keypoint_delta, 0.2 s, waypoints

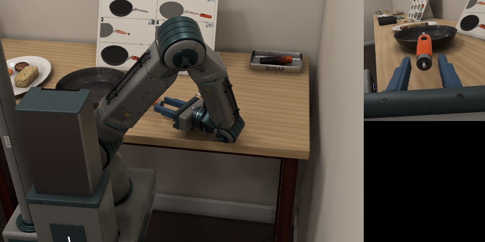R -79 801 1297, -82 1 57, 57 0 82, 41. Base. Camera 1723, -2 55 83, 100 3 0

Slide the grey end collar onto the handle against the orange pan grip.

R501500499498500497503500504 B500500500
